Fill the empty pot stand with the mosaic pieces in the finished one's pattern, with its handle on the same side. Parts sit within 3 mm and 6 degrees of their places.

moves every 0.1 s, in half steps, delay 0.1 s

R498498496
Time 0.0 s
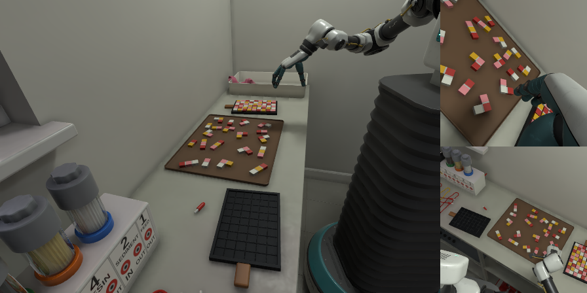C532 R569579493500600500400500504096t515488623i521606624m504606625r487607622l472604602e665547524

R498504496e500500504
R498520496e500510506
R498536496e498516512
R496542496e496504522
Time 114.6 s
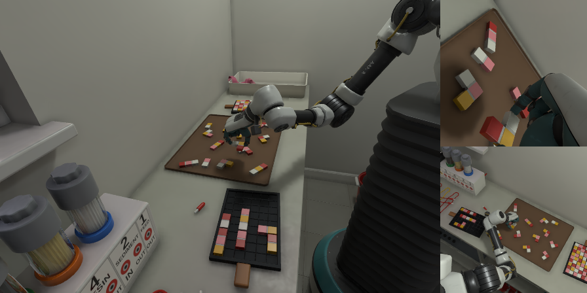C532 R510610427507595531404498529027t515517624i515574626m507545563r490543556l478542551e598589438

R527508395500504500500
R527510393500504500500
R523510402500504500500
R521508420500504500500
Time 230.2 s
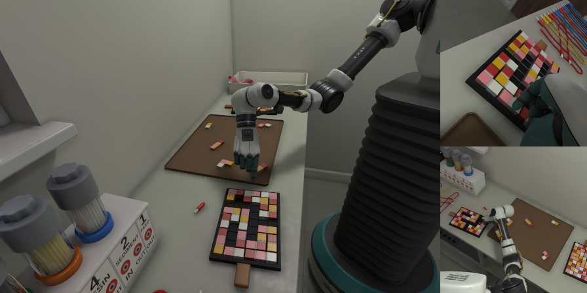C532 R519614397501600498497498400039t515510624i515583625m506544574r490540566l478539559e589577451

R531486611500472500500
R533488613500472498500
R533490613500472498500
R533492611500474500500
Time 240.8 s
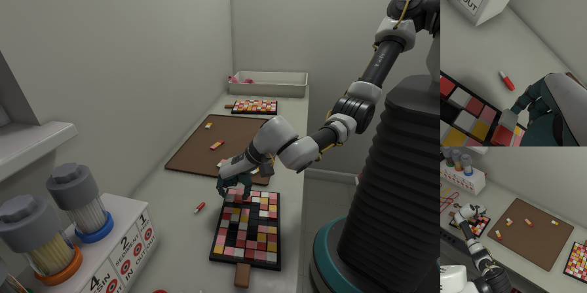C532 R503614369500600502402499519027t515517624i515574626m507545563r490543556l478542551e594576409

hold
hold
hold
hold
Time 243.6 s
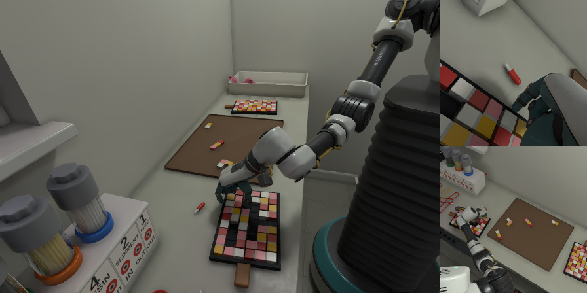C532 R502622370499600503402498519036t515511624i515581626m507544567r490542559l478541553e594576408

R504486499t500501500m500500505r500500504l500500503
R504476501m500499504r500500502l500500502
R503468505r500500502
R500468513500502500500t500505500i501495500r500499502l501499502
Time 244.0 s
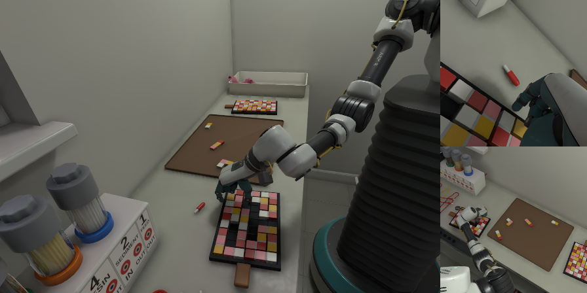C532 R502620370499600503402498519035t515512624i515581626m507544573r490541564l478540557e594576408

R499474529500504500500
R496478549500508500500t500505500i500495500
R495480574499512502500t500504500i500495500
R493478592499514502500t500504500i500495500
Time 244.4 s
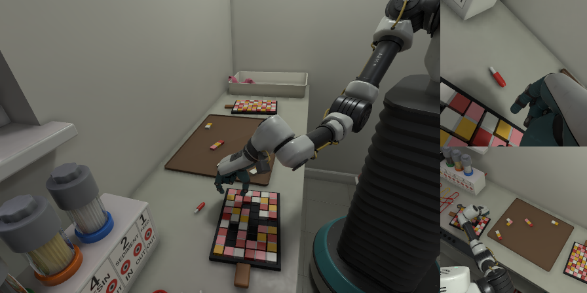C532 R501616375499600503402498522028t515517624i515576626m507543574r490540566l479539559e594577412

R491478604500516500500t500504500
R490478606500516500500t500501500i500497500
R491482604500516500500t500506499i500493499m500500499r500500499l500500499
R491486604500516500500t500502500i500498500m499500500r500500501l500500501
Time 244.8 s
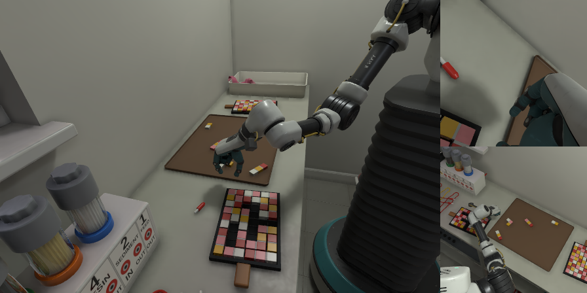C532 R499612395498600502405498532022t515521624i515572626m507543574r490540566l479539559e592582425

R493490605500516500500t500501500i500502500m500500501
R492494607500516500500r500500501l500500501
R492498607499516502500
R490502606499516502500
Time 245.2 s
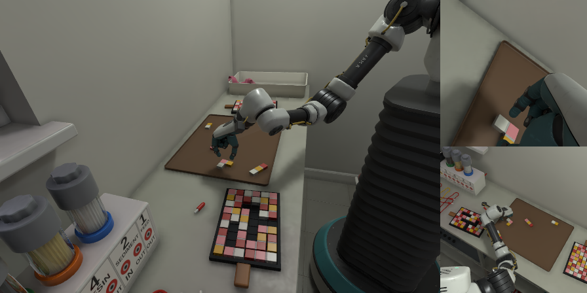C532 R497611418498600502410498543019t515523624i515571625m507543575r490540567l479539560e589582447

R490508606500516500500
R491510604500516500500
R491512602500516500500
R492514601499516502500
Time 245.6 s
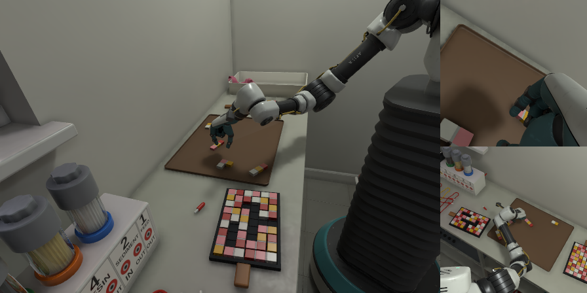C532 R495613437498600502415498552020t515523624i515572625m507543575r490540567l479539560e588580461

R492512588502514501500
R494510570502512501500
R498506546
R499502527499504502500
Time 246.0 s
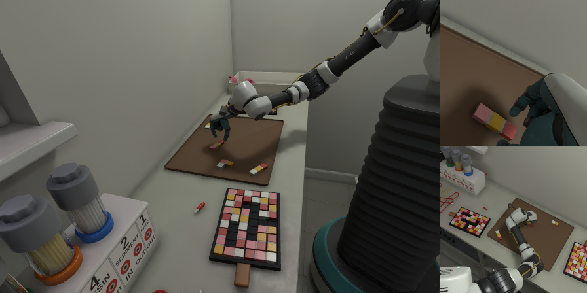C532 R493616455498600502420497560020t515523624i515572625m507543575r490540567l479539560e587574475

R500500513
R501496504
hold
hold
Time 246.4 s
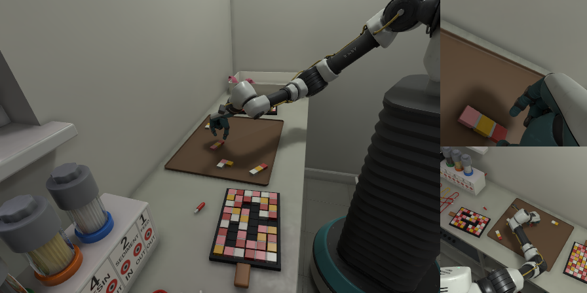C532 R492617459497600502421497562020t515523624i515572625m507543575r490540567l479539560e587573478

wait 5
R499508496
R498518493501498498500
R499522496
R501518498
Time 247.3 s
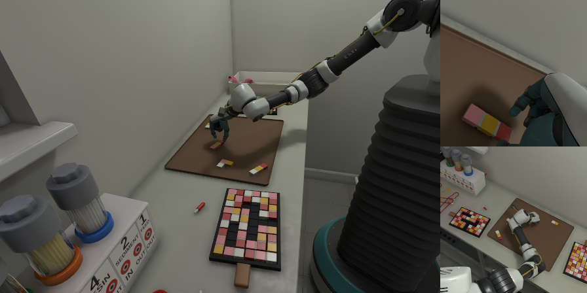C532 R492620458498600502421498561020t515523624i515572625m507543575r490540567l479539560e587574475

R503516499
R503512499
R503508499
R502506501
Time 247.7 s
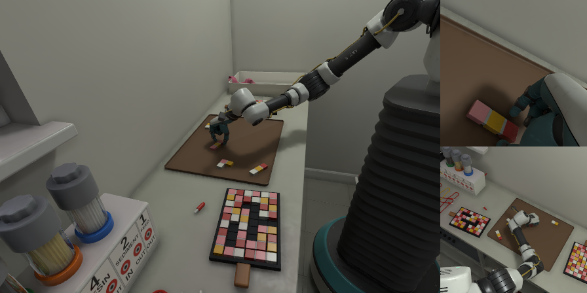C532 R492623458498600502421497561020t515523624i515572625m507543575r490540567l479539560e588575474

hold
hold
R503496499
Rt500505500i500495500
hold
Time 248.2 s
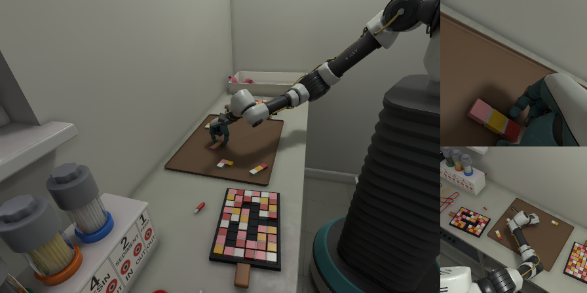C532 R492624458498600502421497561020t515523624i515572625m507543575r490540567l479539560e588576473

Ri500495500
Rt500504500i500495500
Rt500504500i500495500
Ri500495500
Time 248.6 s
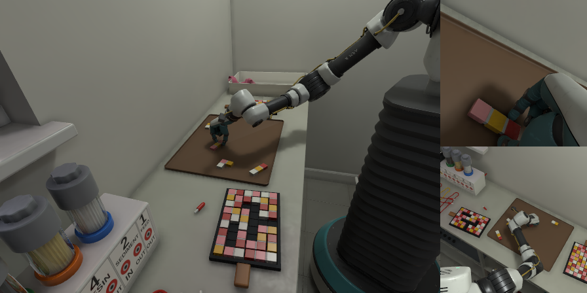C532 R492624458498600502421497561010t515529624i516565626m507543575r490540567l479539560e588576473

Rt500499500i500498500
Rt500504499i501495499m500500499r500500499l500500499
Rt500509497i501491497m500500497r500500497l501500497
Rt501512496i502489496
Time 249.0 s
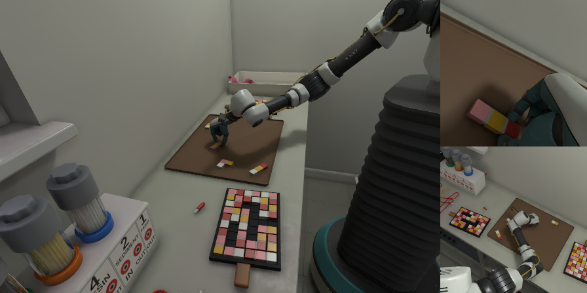C532 R492624458498600502421497561009t515529624i516563626m507543574r490540566l478539559e588576473

R503490499t501511497m500500497r500500497l501501497
R503480499t501512497i501489497m500500497r500500497l501500497
R503470497m500500497r500500497
R504462495500498500500t501511497m500500497r500500497l500500498
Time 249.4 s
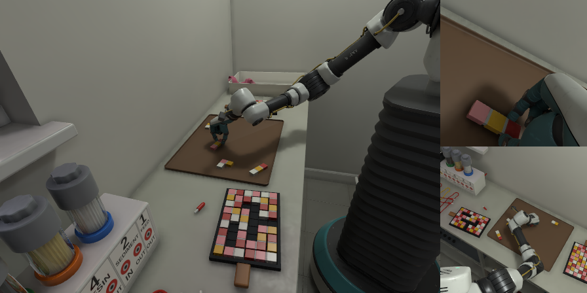C532 R492622458498600502421497561007t515531624i515562625m507543570r490540562l479539555e588575474

R504464487500492500500
R507470473500484500500m500500497r500500497l500500498
R513478456500476500500
R516482440499468502500m500500497r500501498l500501498
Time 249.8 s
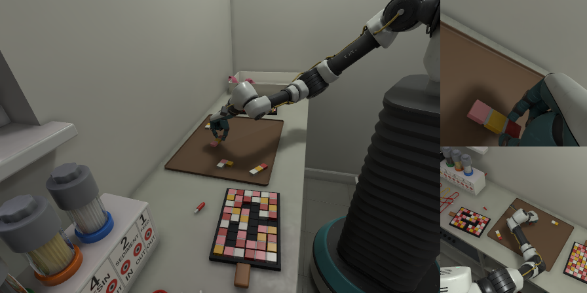C532 R492616454498600502416497555007t515531624i515562625m507544567r491540559l479540553e587574476

R519484430497462501500
R520484427498460499500m500501498r499501499
R517484428498460499500
R517484428500460500500m500501498r499501499l500501499
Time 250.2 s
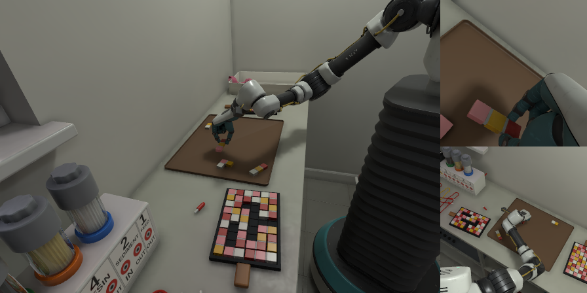C532 R496614441498600501405497532008t515531624i515562625m507544564r490541557l479541552e589576475

R518486426498460499500
R518486426497460501500
R517488428497460501500r500502499
R517488428498460499500
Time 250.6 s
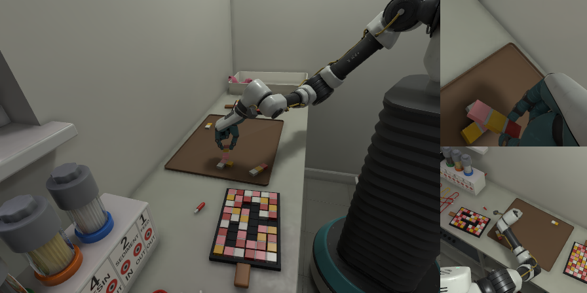C532 R499612426497600499400497504008t515531624i515562625m507545563r490542556l478542551e591579471

R519490428498460499500
R518492426498460499500
R518494426500460500500
R517494428498460499500
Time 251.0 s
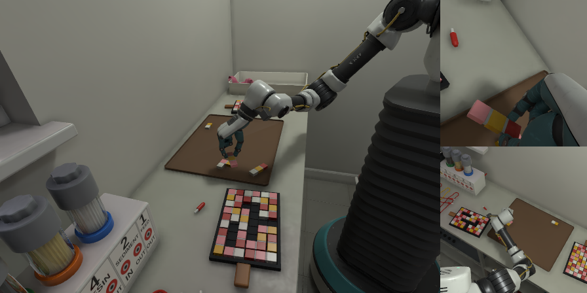C532 R502610412498600498403498477008t515531624i515562625m507545563r490543556l478542551e591582464

R519496428498460499500
R519496428498460499500
R520500427498460499500
R517500428498460499500
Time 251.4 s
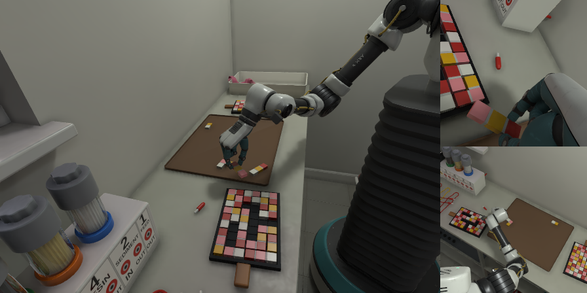C532 R506610397499600497413498450008t515531624i515562625m507545563r490543556l478542551e591583455

R517502428500460500500
R517502430500460500500
R519504428498460499500
R519504428498460499500
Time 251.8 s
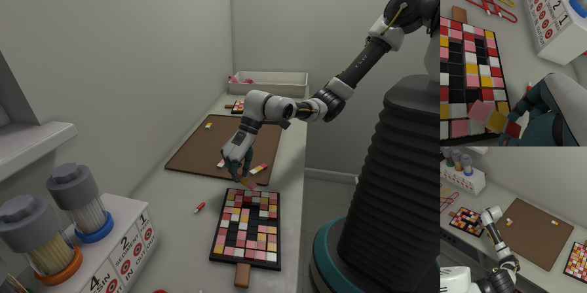C532 R509612381501600496433498426008t515531624i515562625m507545563r490543556l478542551e590583441

R519506428498460499500
R519506428500460500500
R519506428500460500500
R519506428498460499500
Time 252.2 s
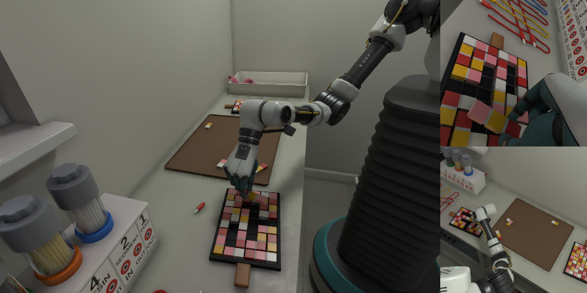C532 R512614368502600497453498412008t515531624i515562625m507545563r490543556l478542551e589581432

R518506432498464499500
R514506446500470500500
R511502459500478500500
R508500475500486500500
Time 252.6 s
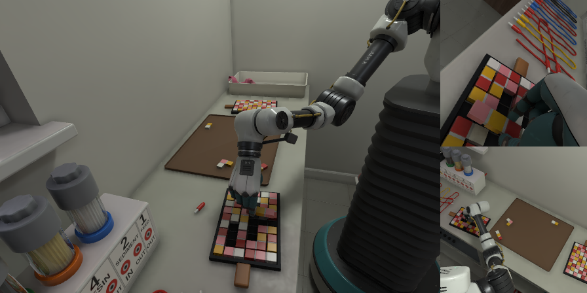C532 R515616355504600497475498403008t515531624i515562625m507545563r490543556l478542551e586575420

R507498485500492500500
hold
hold
hold
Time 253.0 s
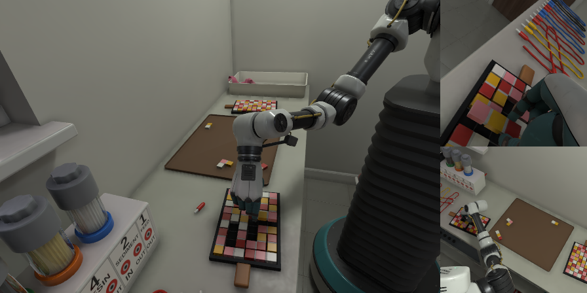C532 R516616353504600497480498402008t515531624i515562625m507545563r490543556l478542551e585573417

hold
R506504502497500501500
R508512503
R507516504497498501500
R504516501
R502516501
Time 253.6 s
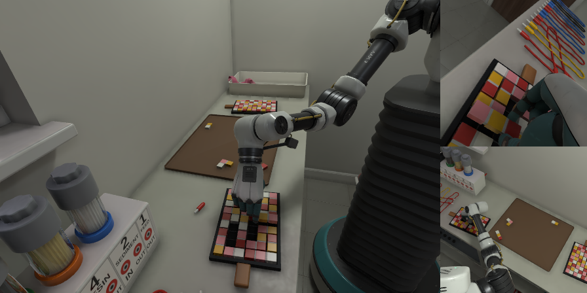C532 R516619353504600496480497402008t515531624i515562625m507545563r490543556l478542551e586574418

R503512499
R504508501
R504504501t500508498i501491497
Rt500503499i500497499
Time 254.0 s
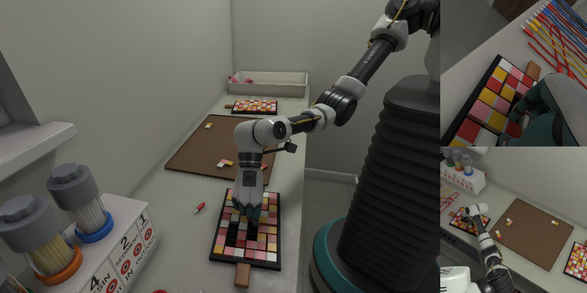C532 R516622353504600496481496402008t515531624i515562625m507545563r490543556l478542551e586574418

Rt500499500i500501500
R503496499t500497500i500503500
Rt500496500i500504500
hold
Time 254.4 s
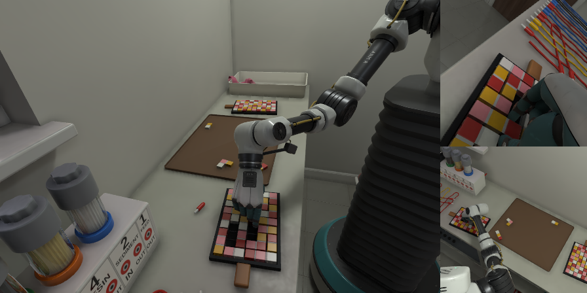C532 R516622353504600496481496402011t515529624i515564626m507545563r490543556l478542551e586574418

Rt500499500i500503500m500499504r500499502l500499501
Rt500499500m500498507r500498506l501498505
Rm500498507r500499504l500499504
R502488501m499500506r500497504l500499503
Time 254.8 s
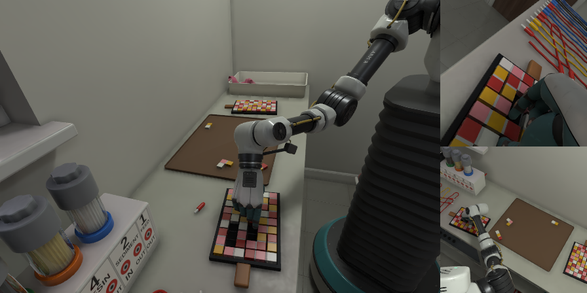C532 R516622353504600496481496402015t515526624i515568625m507543566r490542558l478540552e586574418

R502480501m499500502r500498504l500500502
R502474501m500500502
R504474501m500500502l501500502
R504478501r500501502
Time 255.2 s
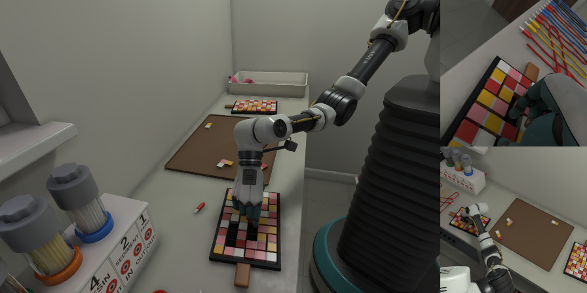C532 R516620353503600496481496402015t515526624i515569626m506543571r490539564l478540556e586574418

R502482501m500501502l500500502
Rl500500502
hold
hold
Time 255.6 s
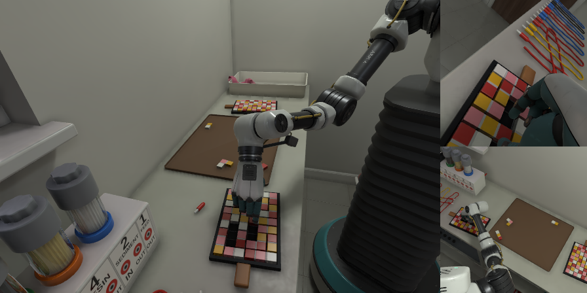C532 R516617353503600496481496402015t515526624i515569626m506543573r490540566l478540559e586574418

hold
Rt500496501i499505501
Rt500485503i499517502
Rt500473501i499529500
Rt501471499i501530497
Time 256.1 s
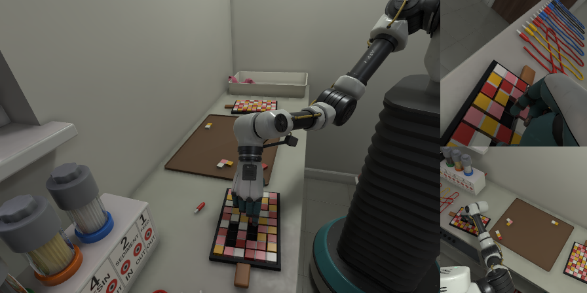C532 R516617353504600496481496402031t515516626i514580627m507543574r490540566l478540559e586574418

Rt500477496
Rt500487497
Ri500503499
hold
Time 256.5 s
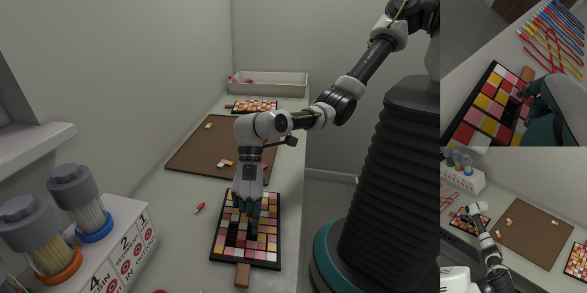C532 R516617353504600496481496402070t515489623i515605624m507543574r490540566l478540559e586574418

hold
R497490522502504501500t500512502i500494502
R489484547501508503500t500516500i500488502
R480478573501512503500t500515498i500488502
R476476591502512501500t500511492i500489497
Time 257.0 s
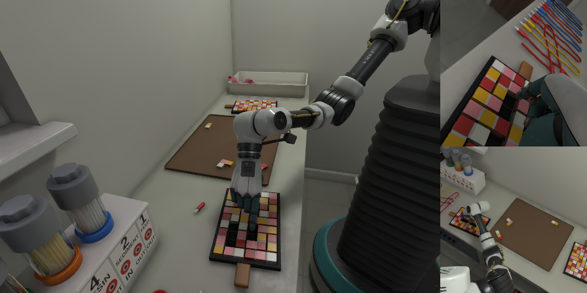C532 R515616357503600496478497402059t515498625i515599626m507543574r490540566l478540559e585575422

R473478601502514501500t500507492i500491492
R472482604502516501500t500503495i500490486
R472488604504516501500t500504493i500496492
R470494604504514501500t500502496i500499497
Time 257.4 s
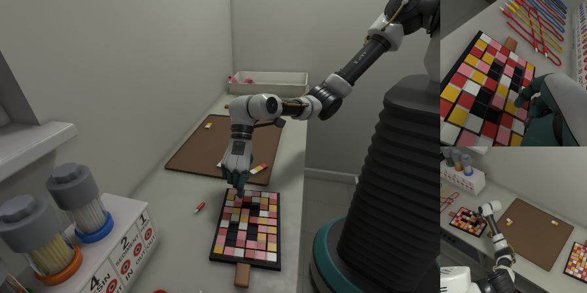C532 R509612377502600497469498405039t515510616i515584618m507543574r490540566l478540559e583577439

R471502602504514501500t500505496i500498501m500500499
R471506602502516501500t500500498i500499497m500500501
R472512604502516501500i500499497
R473516601504514501500
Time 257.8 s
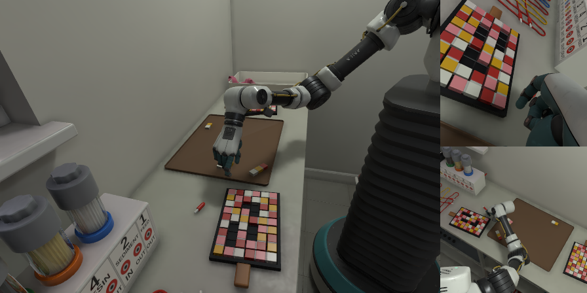C532 R503613398501600499459500409033t515514611i515581614m507543574r490540566l478540559e581575457

R478516587504512501500
R482514568502510501500
R489508545502508501500
R495504528
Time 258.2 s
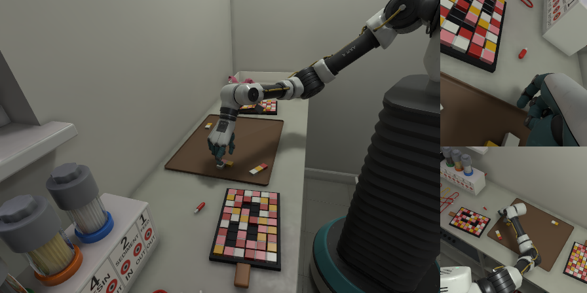C532 R497616415501600501451501413035t515512611i515581612m507543575r490540566l478540559e580570469

R498500512
hold
hold
hold
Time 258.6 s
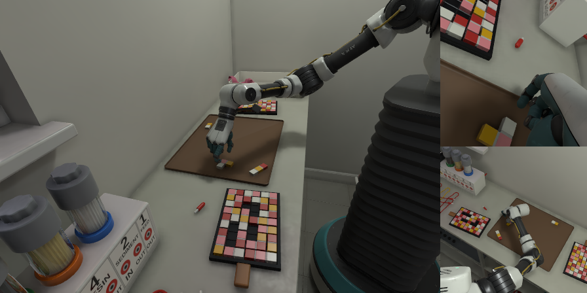C532 R496618419500600502450502414035t515512611i515581612m507543575r490540566l478540559e580569472

R503508499
R501520498497498501500
R501526498
R502526501
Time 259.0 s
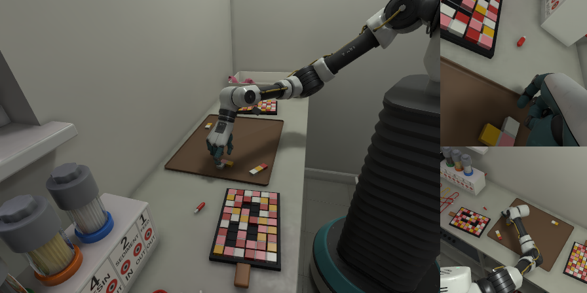C532 R496621419500600501450501413035t515512611i515581612m507543575r490540566l478540559e580570471

R502522501
R502518501
R503512499
R504508499
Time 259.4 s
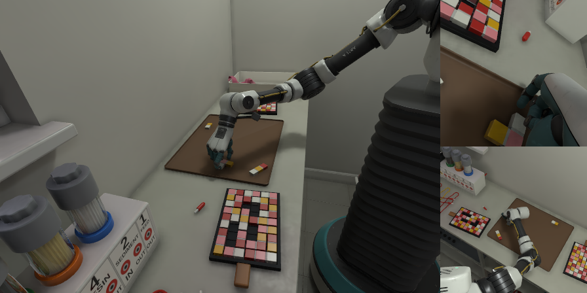C532 R496626419500600500450500413035t515512611i515581612m507543575r490540566l478540559e581571469

hold
R502498501
R502496501
Rt501505496i501495496
hold
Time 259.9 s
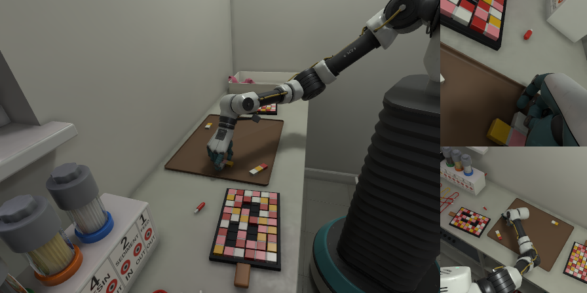C532 R496627419500600500450500413035t515512611i515581612m507543575r490540566l478540559e581572468

hold
Rt500504499i500497499
Rt500505500i500495500
Rt501505500i501495500
Rt500501499i500499499m500500499
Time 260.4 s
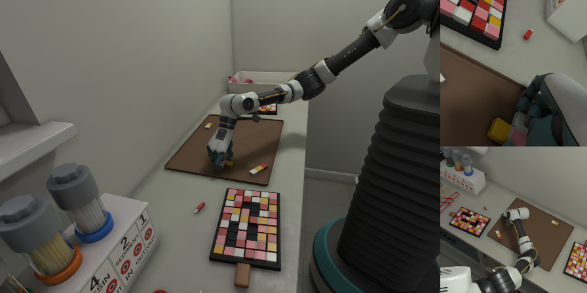C532 R496627419500600500450500413026t516518607i516575608m507543575r490540566l478540559e581572468

Rt500503498i500496498m500500498r500500499l501500499
R502492501t500504498i500496498m500500497r500500497l501500498
R503480499t500505499i501495499m500500497l501500497
R503470497t500505499i501494498m500500497r500500497
